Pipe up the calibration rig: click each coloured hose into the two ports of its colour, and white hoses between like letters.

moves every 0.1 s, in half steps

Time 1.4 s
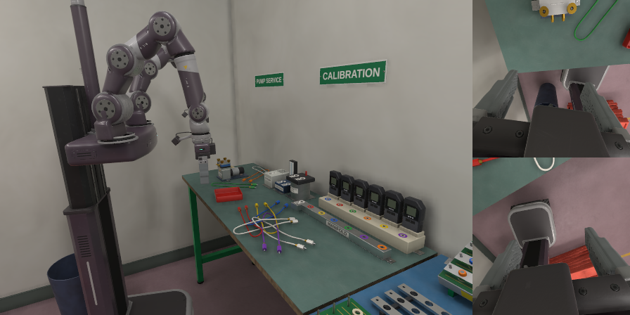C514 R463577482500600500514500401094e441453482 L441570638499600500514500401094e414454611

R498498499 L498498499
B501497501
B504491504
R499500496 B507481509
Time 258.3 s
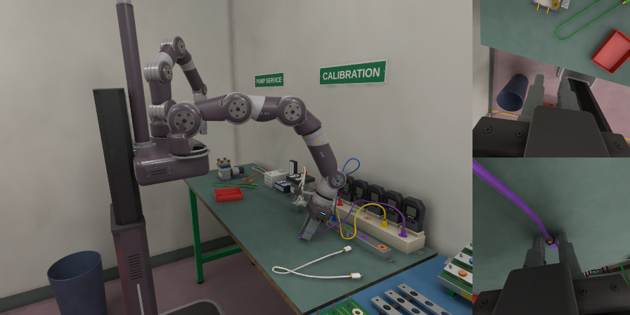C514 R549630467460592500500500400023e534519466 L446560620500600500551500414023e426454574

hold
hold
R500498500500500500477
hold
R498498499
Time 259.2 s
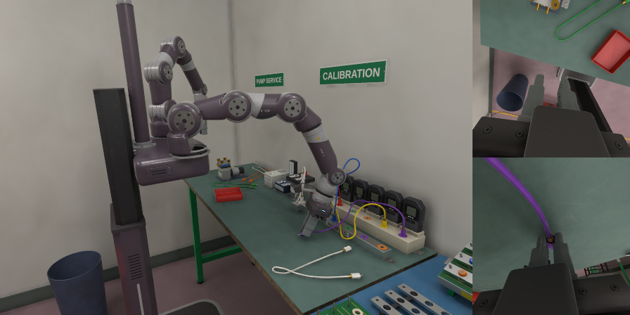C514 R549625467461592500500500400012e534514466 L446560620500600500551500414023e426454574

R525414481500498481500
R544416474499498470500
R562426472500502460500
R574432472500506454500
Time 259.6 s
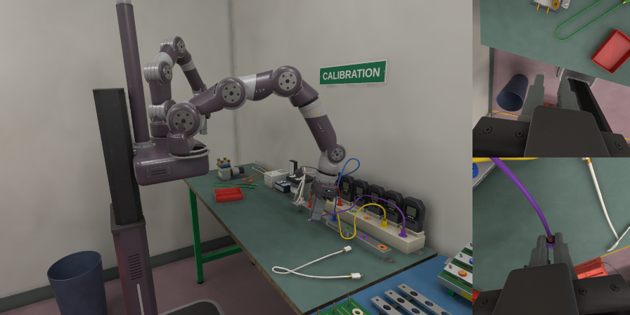C514 R558608462481598500500500400012e530495462 L446560620500600500551500414023e426454574

R577432471499508451500
R576432468499508451500
R573428463498508453500
R567426455496510454500
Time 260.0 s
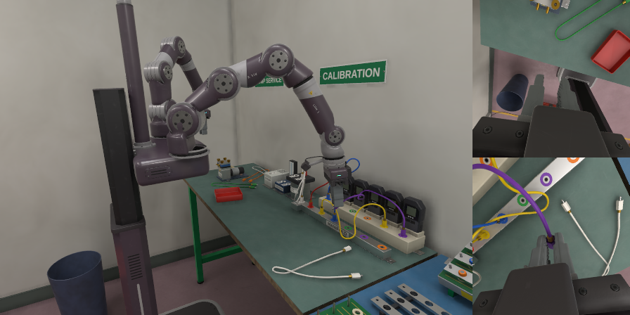C514 R575594455517599499494500400012e523482458 L446560620500600500551500414023e427454574

R560428446495512456500
R555444436495512456500
R555466423494514454500
R550494419492516453500
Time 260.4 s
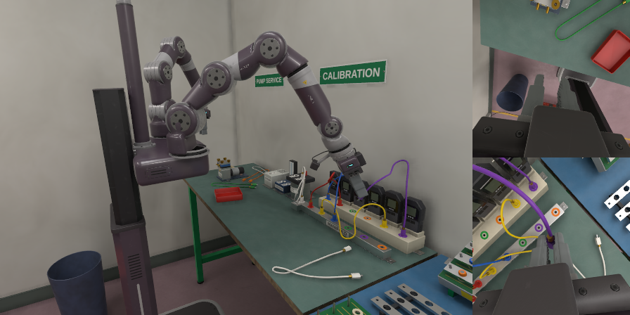C514 R588582442548588492484500401012e519476452 L446560620500600500551500414023e426454574

R548518419490514453500
R538540443492504460500
R522558490497484472500
R512560533500466481500
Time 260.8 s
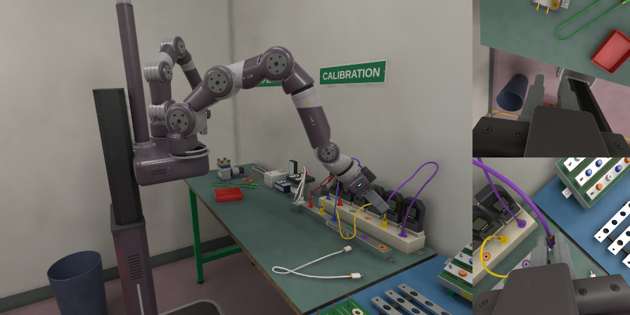C514 R597589431570570489484500401012e524488446 L446560619500600500551500414023e427454574

R505548567502452486500
R499538582502446488500
R492534582501446490500
R488544574502450492500
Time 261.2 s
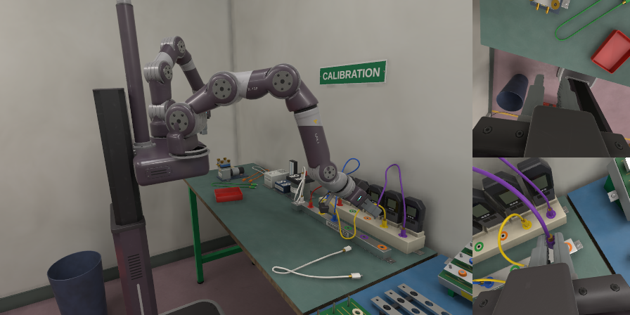C514 R598598446576563515520500402012e527498444 L446560620500600500551500414023e426454574

R483560564502456492500
R483568545502468494500
R489562522
R494542506500496500500
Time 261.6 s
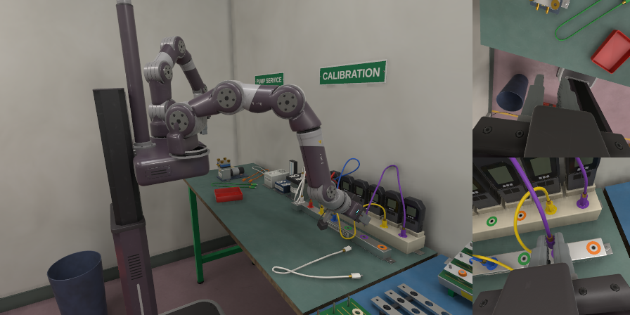C514 R596611455573560533541500409012e530512442 L446560619500600500551500414023e427454574

R493520502
hold
hold
R498498499
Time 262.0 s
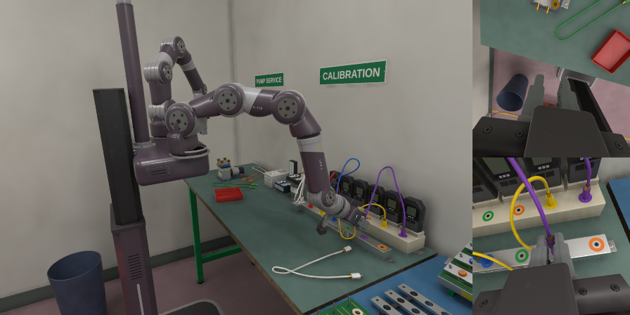C514 R595614455573560533541500409012e530514442 L446560619500600500551500414023e426454574

hold
hold
R499508496506500489500
R499516489511500480500
R499518491508500484500
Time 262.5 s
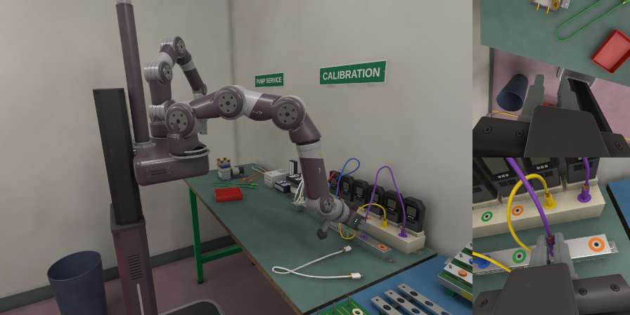C514 R595616454576554535542501409012e529519440 L446560620500600500551500414023e427454574

R497512497
R496506501
hold
hold
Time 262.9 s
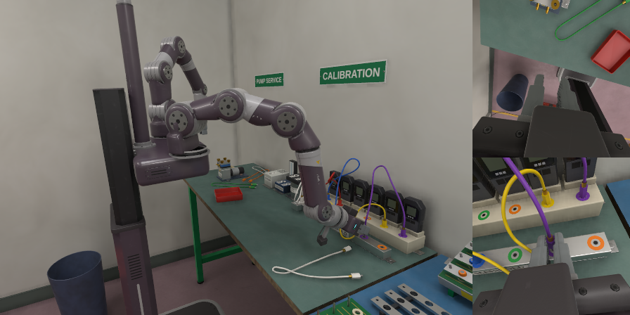C514 R595618454578551536542500409012e529522439 L446560620500600500551500414023e427454574

R498498499
hold
hold
R498500499501500498500
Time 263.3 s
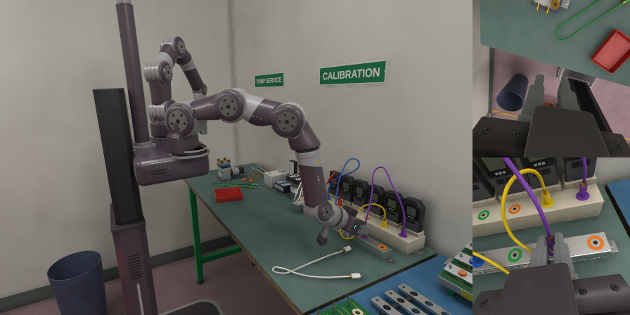C514 R595618454578551536542500409012e529522439 L446560619500600500551500414023e427454574

R498504499
R497508501
R496510501
R496512501501500504500
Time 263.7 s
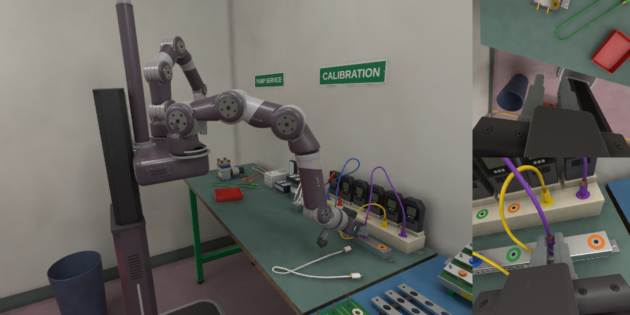C514 R595619454579550536542500409012e529525439 L446560620500600500551500414023e427454574

R494520500
R494526500498500508500
R494532500
R496534501499502510500
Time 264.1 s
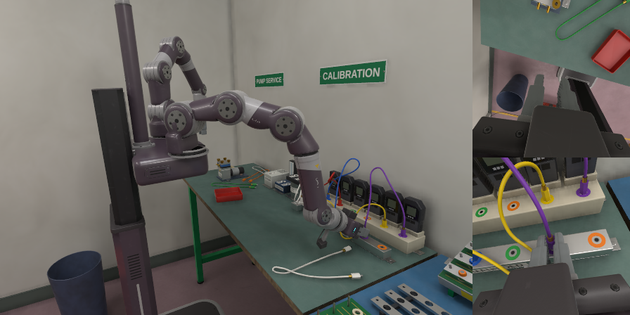C514 R595620454578550536542500409012e529526439 L445560620500600500551500414023e427454574

R494538500
hold
hold
R496520501498500508500
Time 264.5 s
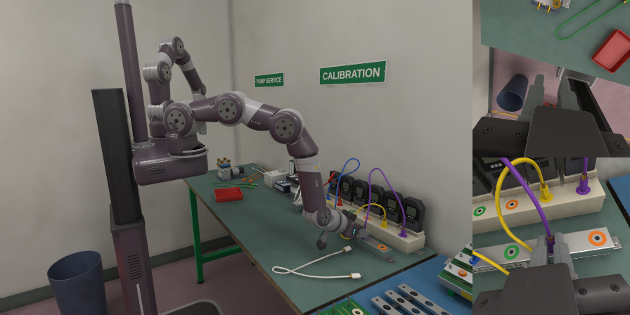C514 R595621454579550536541501409012e529527439 L445560620500600500551500414023e427454574

R497512501499500504500
R500504500499500502500
R500498500500500500500
R500496500
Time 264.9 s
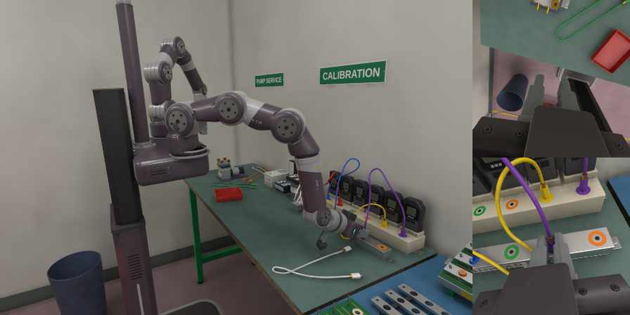C514 R595621454579550536541500409012e529526439 L446560620500600500551500414023e427454574

hold
hold
R500496500500500500511
hold
hold
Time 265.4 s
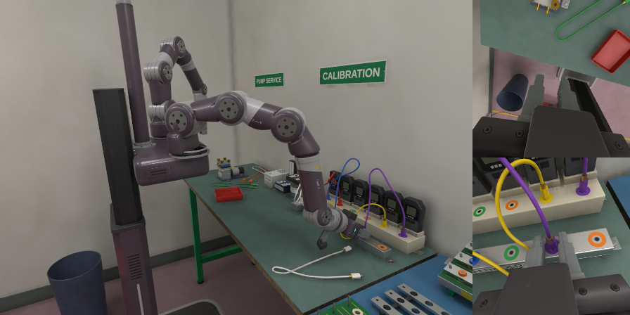C514 R595621454578551536541500409023e529526439 L446560620500600500551500414023e427454574

hold
R490488492501502498500e505486491
R476468477501506498500
R466450457500514500500
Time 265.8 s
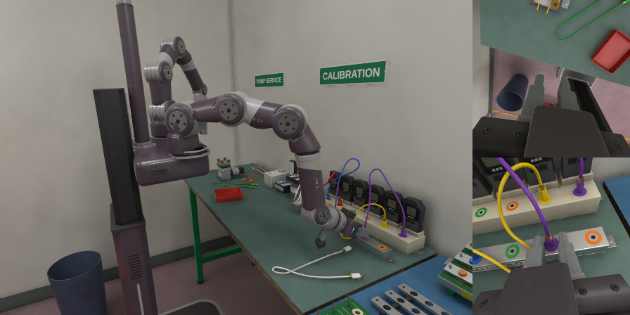C514 R593618452579550534539500408023e529522437 L446560620500600500551500414023e426454574

R462438437501526504500
R462450424502538513500
R465484421504546527500
R461514426505550537500
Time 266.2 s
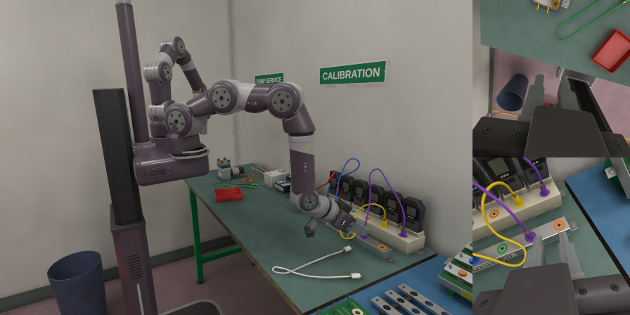C514 R585609436580558514514505401023e526508433 L446560619500600500551500414023e426454574

R454524436505548542500
R440526445505546544500
R425524452502542547500
R410518466502536553500
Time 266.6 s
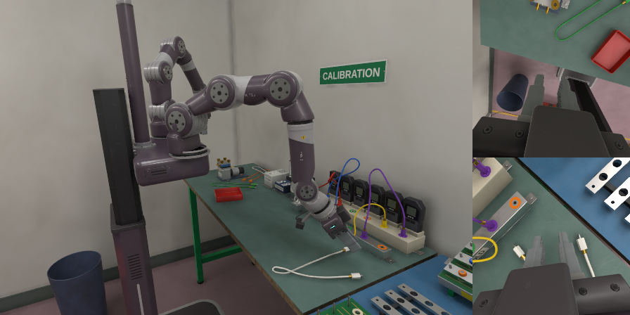C514 R573615424559580493479507402023e525501434 L446560619500600500551500414023e427454574

R400512484502530558500
R398498509507520557500
R400484530514506555500
R407472533518512548500
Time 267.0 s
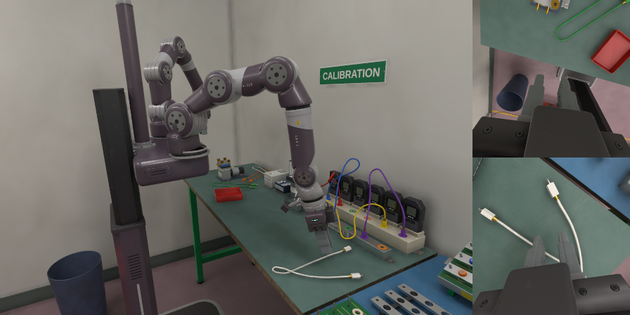C514 R552615425521597492464500407023e523492437 L446560620500600500551500414023e427454574

R417468521519532540500
R430478507515548530500
R445498501514558521500
R456514505513564517500
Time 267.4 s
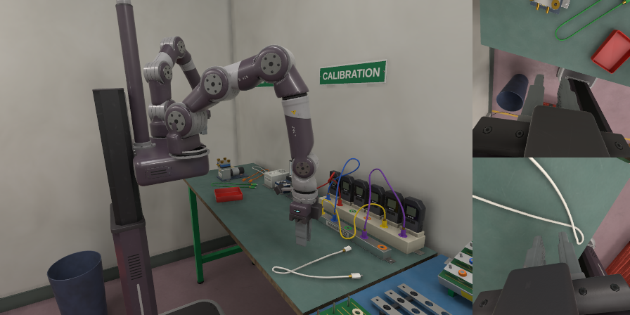C514 R537611428499600502437501423023e520487435 L446560620500600500551500414023e427454574

R462516513514564515500
R470514522517562514500
R478510529518560510500
R488508532518560508500
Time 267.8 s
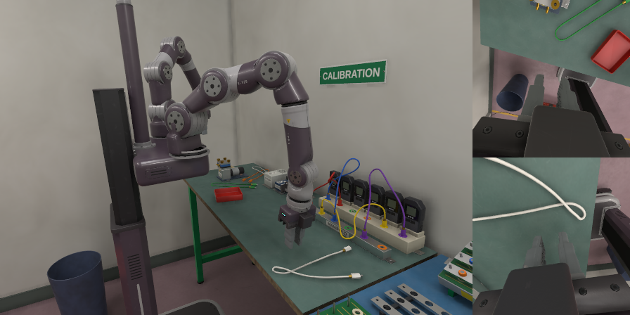C514 R531615432493598516408500460023e520491431 L446560619500600500551500414023e427454574

R497506535522562505500
R507504536524562504500
R519500533523562501500
R527498528522560497500
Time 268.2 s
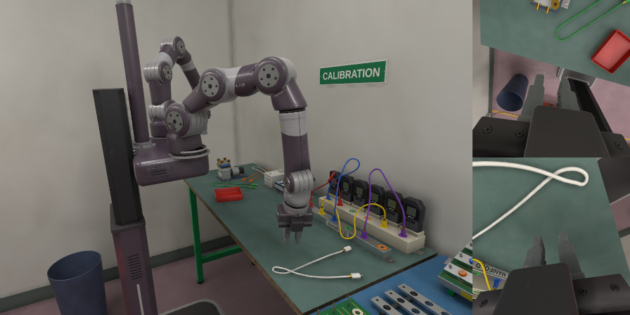C514 R533616440501594534400499506023e518494428 L446560619500600500551500414023e427454574

R535498522523560495500
R542496514523560493500
R549494504522560490500
R553492492519560487500
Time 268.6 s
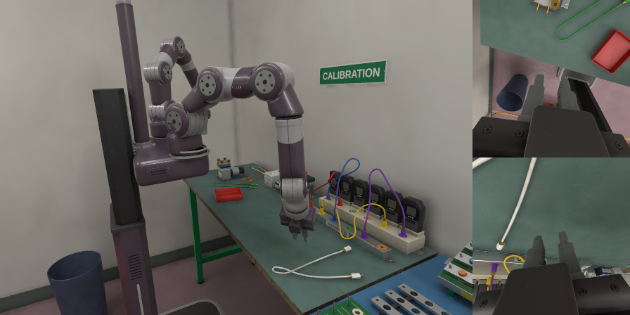C514 R542616443523587544413499549023e516498425 L446560619500600500551500414023e427454574

R556492483518558485500e492514487
R556490470514558482500e493516483
R557490455514562482500
R552492443513562481500
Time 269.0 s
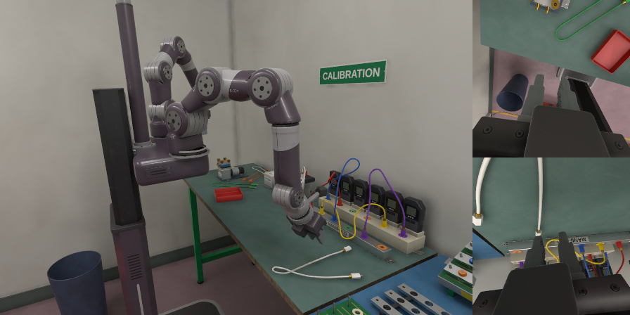C514 R555614437551578537443499582023e515501422 L446560619500600500551500414023e427454574

R545494435509558480500
R537498426505558478500
R527504418504558480500
R515516429501546485500
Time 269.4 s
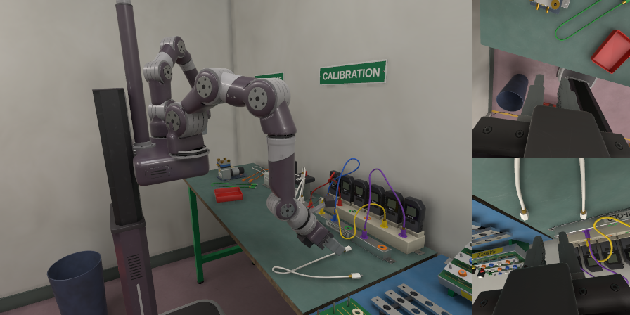C514 R563614421573567514483499598023e512507419 L446560619500600500551500414023e427454574

R501530452500528494500
R495528475498514499500
hold
R497502501498502499500
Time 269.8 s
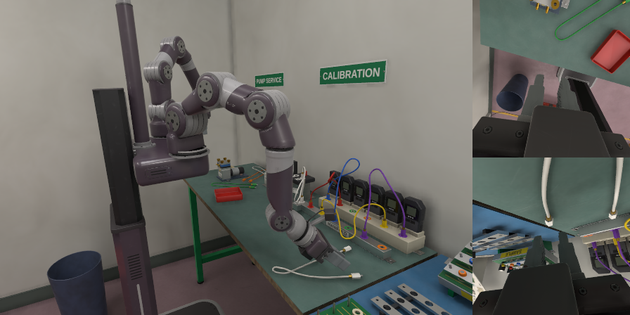C514 R563619414576565503496500600023e512513417 L446560619500600500551500414023e427454574

hold
hold
R511514499501504496500
R523532499500508494500
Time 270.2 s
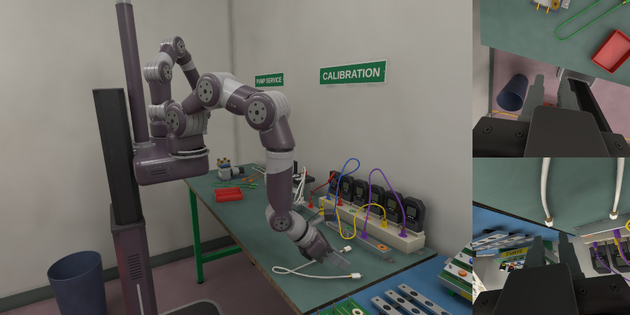C514 R564620414577564502498500600023e513515418 L446560619500600500551500414023e427454574

R527536500
R525530502
R519522500501500498500
R515514501
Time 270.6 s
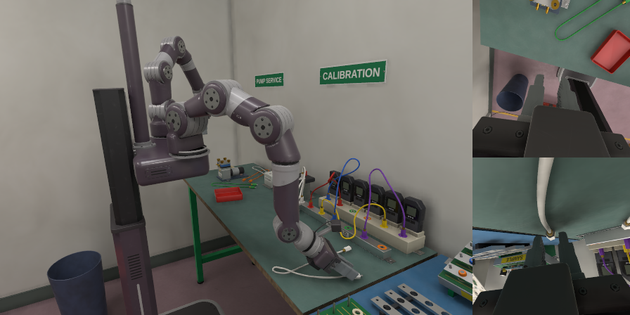C514 R570628414578562500500500600023e515523420 L446560619500600500551500414023e427454574

R508508501
R504504501
hold
hold
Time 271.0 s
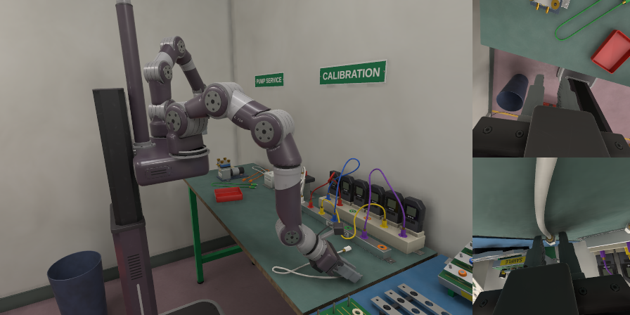C514 R571629414578562500500499600023e516525421 L446560619500600500551500414023e427454574

hold
R498498499500500500477
hold
hold
hold
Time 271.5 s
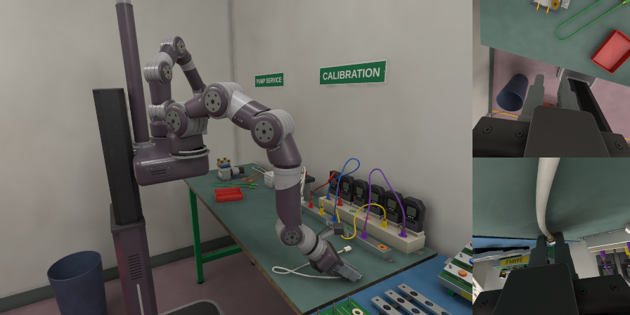C514 R571629414578562500500499600013e516525421 L446560619500600500551500414023e427454574

R495482503
R492452506
R484424516502490501500
R470402532506472500500
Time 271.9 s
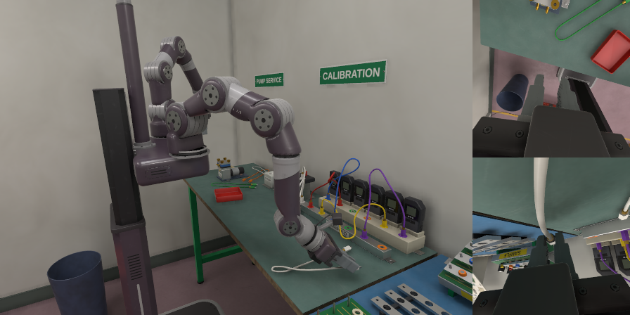C514 R570620415578562502498499600013e515516420 L446560619500600500551500414023e427454574

R457392547508456501500
R448400555510448503500
R441412565511444506500
R437426576510442508500
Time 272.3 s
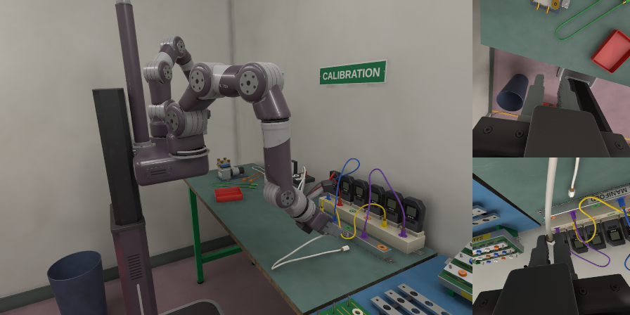C514 R559599427571563532464493593012e507495417 L446560619500600500551500414023e427454574

R434440586505438510500
R433454590503438511500
R432464593500438513500
R433472596498436514500
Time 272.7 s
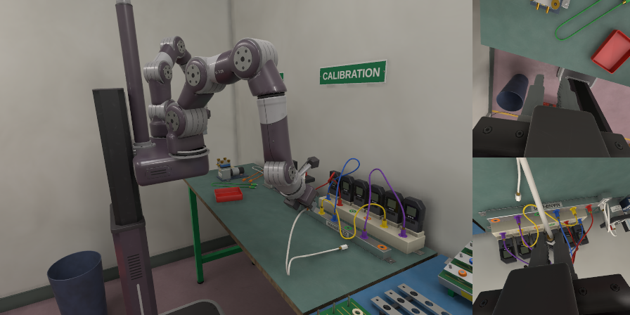C514 R546589446545567558429488569012e506483422 L446560619500600500551500414023e427454574

R433480594493436515500
R435486588489438513500
R435490588486438512500
R438490585482438511500
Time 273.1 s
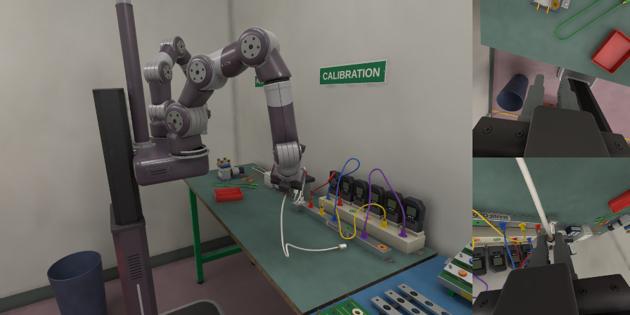C514 R532586465509575565407484532012e510476436 L446560619500600500551500414023e427454574

R441490584479438508500
R445492583477440505500
R449492584474442502500
R454494582473442500500
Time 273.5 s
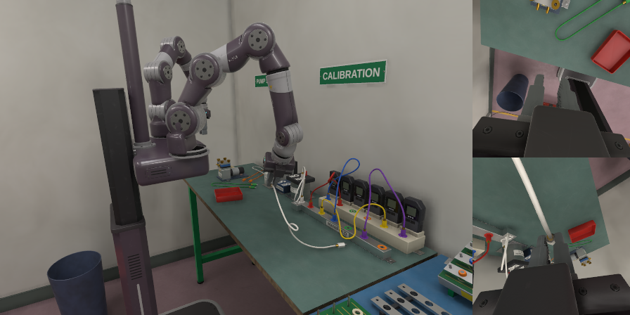C514 R521584484480586548402482492012e511469458 L446560620500600500551500414023e427454574

R461494580472442495500
R465494581472444489500
R471494583471446484500
R478494585472446482500
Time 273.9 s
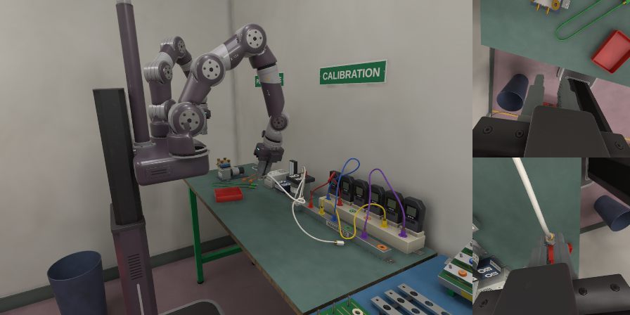C514 R514584502473595517412482456012e505465482 L446560620500600500551500414023e427454574

R486494588473448479500
R492496588477448474500
R502500591480448470500
R509504594483450469500
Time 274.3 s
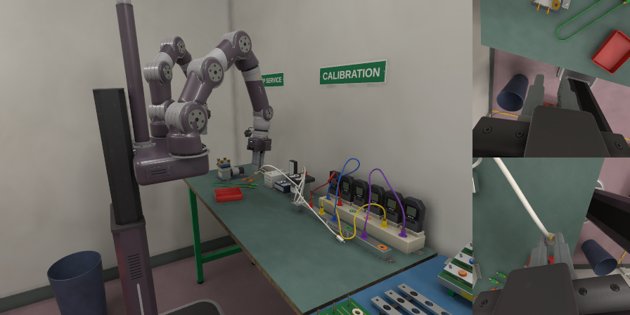C514 R512583521489599490432485428012e494466502 L446560620500600500551500414023e427454574

R521510595485450468500
R534514595488450467500
R545518593492452466500
R557524590497452463500
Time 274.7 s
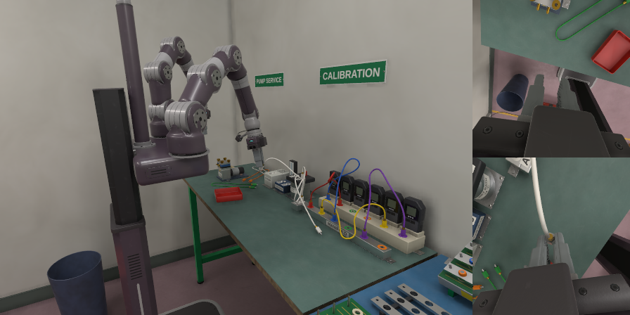C514 R519586543519596481460490409012e487475518 L446560620500600500551500414023e427454574

R566528587499452464500
R576532584501452465500
R581536581505454466500
R581542579508454469500
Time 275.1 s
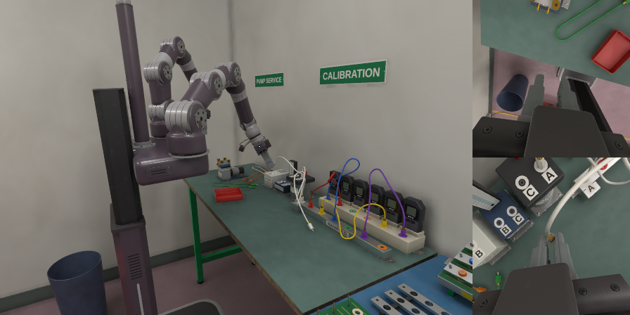C514 R535593562548588492492496400012e487489527 L446560620500600500551500414023e427454573

R580552577507456471500
R579562572509458473500
R566564555509466478500
R546558532506478487500
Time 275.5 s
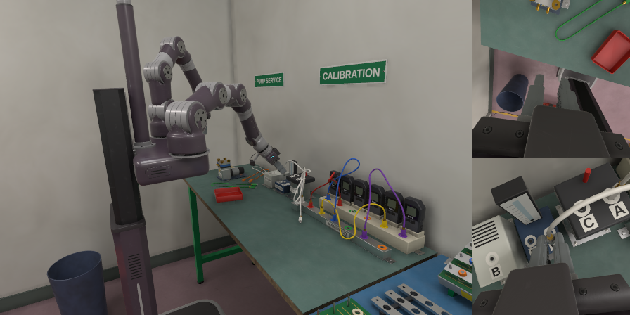C514 R551606578563577513521499402012e492509530 L446560620500600500551500414023e426454573

R526540511504490495500
R511518497
R504502493501500498500
hold
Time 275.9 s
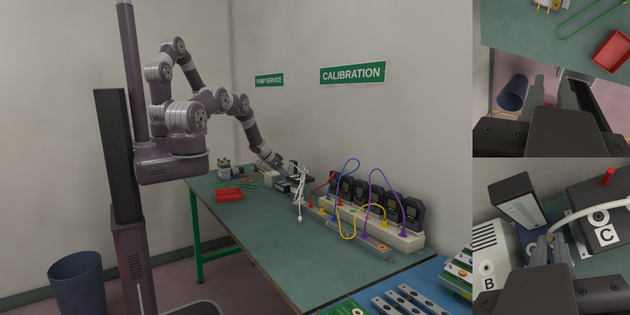C514 R554611580564575517525500403012e494516530 L446560620500600500551500414023e426454573

hold
R502508492495500496500
R503518490492500493500
R501518492
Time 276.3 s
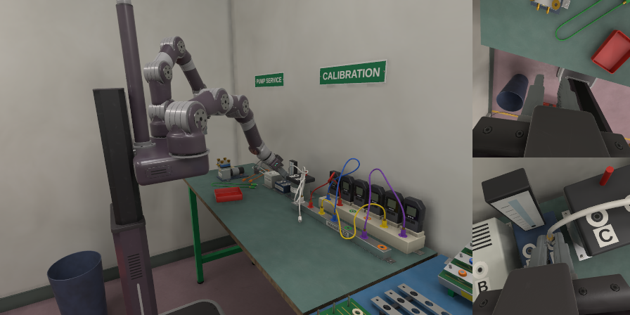C514 R555613579566574514525496403012e493519531 L446560620500600500551500414023e426454574

R499512496
hold
hold
hold
